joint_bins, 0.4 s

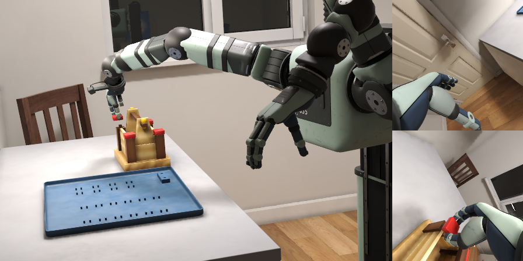R joints 116 38 -52 47 2 -45 44, 371 -772 149, -16 -1 -99, -13 -99 3, 27, tips 13 19 104, 20 58 105, 5 58 105, -9 35 47. L joints 156 -13 -59 121 -56 -13 -14, 437 351 267, 0 0 -100, -100 0 0, 81, tips 13 10 103, 18 -89 104, 3 -89 105, -11 -90 102. Torso joints 683. Base. Camera 974 1257 554, -39 -90 -22, -91 41 -7

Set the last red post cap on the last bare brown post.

120 135 132 123 130 130 131 37 128 128 128 128 128 128 128 128 128 128 128 128 128 128 128 128 128 128 128 255 128 128 128 128 128 128 128 128 128 128 128 128 128 128 128 128
